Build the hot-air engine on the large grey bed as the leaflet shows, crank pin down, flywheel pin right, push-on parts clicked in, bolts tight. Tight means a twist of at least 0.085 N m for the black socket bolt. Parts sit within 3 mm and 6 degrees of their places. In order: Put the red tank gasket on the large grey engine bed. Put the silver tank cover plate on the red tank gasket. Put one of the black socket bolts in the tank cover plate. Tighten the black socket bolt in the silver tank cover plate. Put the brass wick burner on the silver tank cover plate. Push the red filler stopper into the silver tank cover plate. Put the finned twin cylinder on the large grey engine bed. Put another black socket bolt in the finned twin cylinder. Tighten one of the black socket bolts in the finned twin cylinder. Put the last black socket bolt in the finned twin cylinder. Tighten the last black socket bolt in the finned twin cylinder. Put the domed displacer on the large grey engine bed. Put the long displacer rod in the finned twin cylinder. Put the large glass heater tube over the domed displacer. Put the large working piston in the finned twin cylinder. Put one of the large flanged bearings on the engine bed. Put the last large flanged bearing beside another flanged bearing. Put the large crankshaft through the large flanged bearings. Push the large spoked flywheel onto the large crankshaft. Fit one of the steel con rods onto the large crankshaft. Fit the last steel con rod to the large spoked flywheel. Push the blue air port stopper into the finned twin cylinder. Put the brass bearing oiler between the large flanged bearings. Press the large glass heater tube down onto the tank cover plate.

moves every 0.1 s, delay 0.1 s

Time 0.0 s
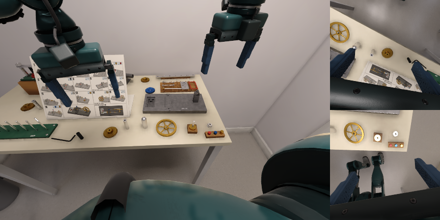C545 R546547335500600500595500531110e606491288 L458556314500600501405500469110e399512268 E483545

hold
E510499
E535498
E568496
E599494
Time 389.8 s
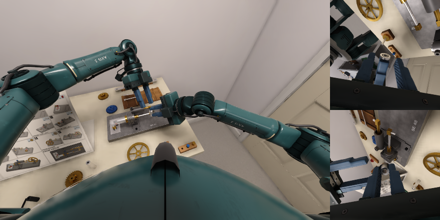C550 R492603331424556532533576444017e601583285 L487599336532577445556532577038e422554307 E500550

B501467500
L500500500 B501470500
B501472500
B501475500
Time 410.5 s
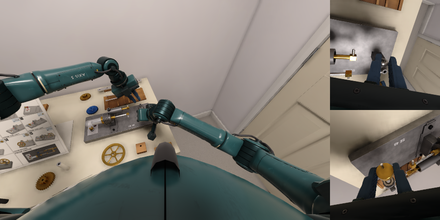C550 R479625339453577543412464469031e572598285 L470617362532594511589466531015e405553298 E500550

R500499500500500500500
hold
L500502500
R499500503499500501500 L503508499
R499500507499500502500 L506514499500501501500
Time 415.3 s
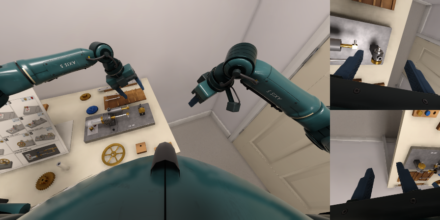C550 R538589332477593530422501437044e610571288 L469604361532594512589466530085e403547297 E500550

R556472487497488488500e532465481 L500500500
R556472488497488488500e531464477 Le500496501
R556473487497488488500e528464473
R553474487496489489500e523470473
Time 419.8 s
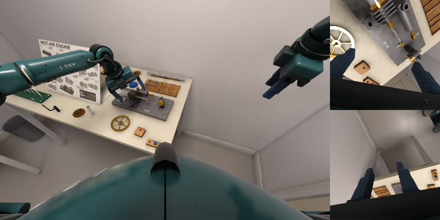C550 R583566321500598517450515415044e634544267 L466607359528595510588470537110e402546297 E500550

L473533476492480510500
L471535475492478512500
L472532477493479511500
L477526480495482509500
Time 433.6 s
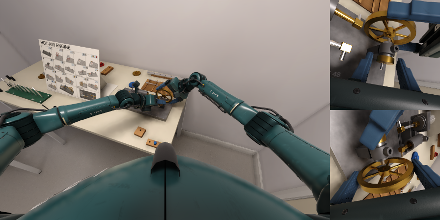C550 R503625377431567526437426523099e579582298 L500625364562562548578446469045e408574291 E500550

L500500500500500500460
hold
hold
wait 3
R499499496500501502500 L500499500498500499500
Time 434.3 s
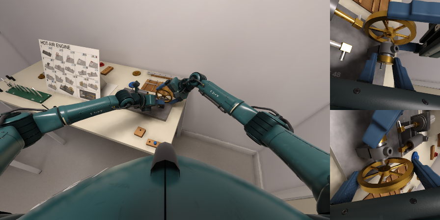C550 R503625377431567526437426523099e579582298 L500625364562562548578446469030e408574291 E500550

R497499492 L500499500495500499500
R498500492501500502500
R498500494
R499499497500500500500
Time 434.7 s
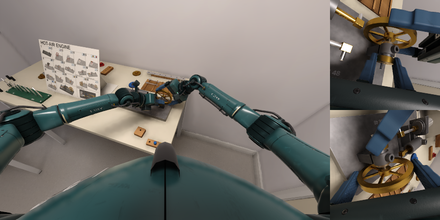C550 R503625374429565527439424523099e581584296 L500625364563563545577444471030e408573292 E500550

R499499499
hold
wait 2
R499499497
R498500495500500500511
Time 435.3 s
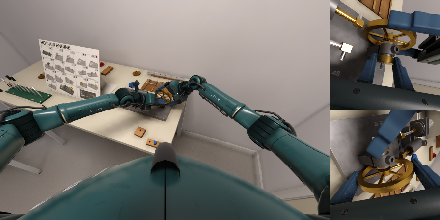C550 R502625373429566527439425524099e581584296 L500625364563563545577444471030e408573292 E500550

hold
hold
hold
hold
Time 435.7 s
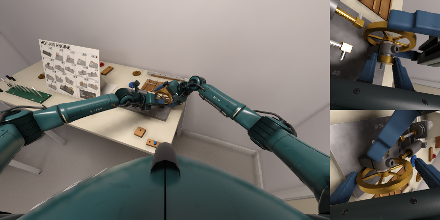C550 R502624372429566527439425524110e582584296 L500625364563563545577444471030e409573292 E500550

R502501502497497501500
R503500505495494501500
R503498507494493502500
R504499507494493502500
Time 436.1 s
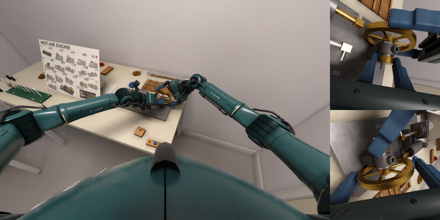C550 R503625373428566521438425524110e579583297 L500625364563563545578444471030e409573292 E500550

R504499507494493501500
R503498505495494501500
hold
R500500500499499500500
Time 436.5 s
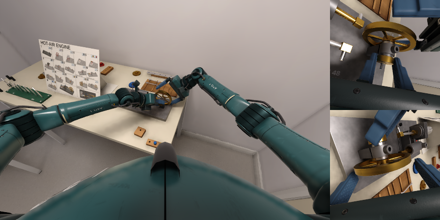C550 R504624376425565508438425524110e571577303 L500625364563563545577444471030e409573292 E500550

hold
R500500500500500500467
hold
hold
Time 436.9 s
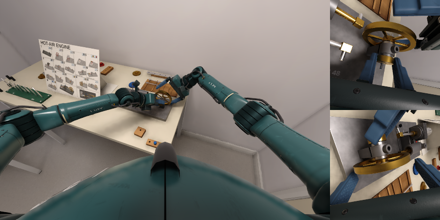C550 R504624376424565506438425524106e570576303 L500625364563563545577444471030e409573292 E500550

hold
hold
hold
hold
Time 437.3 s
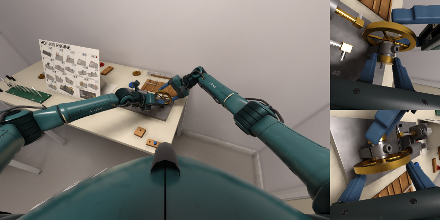C550 R504624376424565506438425524077e570576303 L500625364563563545577444471030e409573292 E500550

hold
R499500497 L501499504
R498500493 L502499507
R497501492 L503499510
R495502489 L504499513
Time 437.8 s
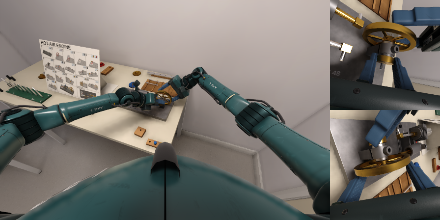C550 R504624376425565508438425524077e572577303 L500625364563564544577443471030e409573293 E500550

hold
hold
hold
R494503489 L505499515
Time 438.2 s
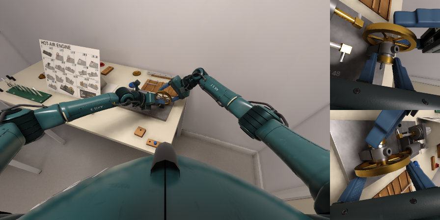C550 R504623375425565510439425525077e574579301 L500625364564564543577443470030e409573293 E500550

R494503488 L505499517
hold
R493504488
hold
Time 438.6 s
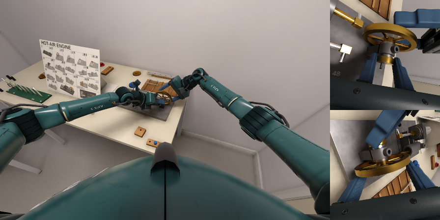C550 R505623375425565511438425524077e575579301 L500625364564564542577444470030e410572293 E500550

hold
R495504492 L504499512
R496504496 L502499507
R498504500 L500499502
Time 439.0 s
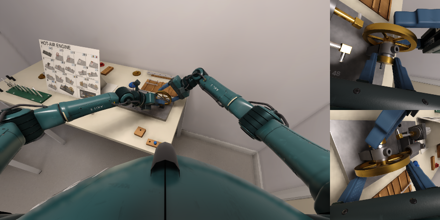C550 R504623375425565510438425524077e575579301 L500625364563564543577444471030e409572293 E500550

R500503503 L499499498
R501502503 L499499497
L499499497
L499499497500500499500
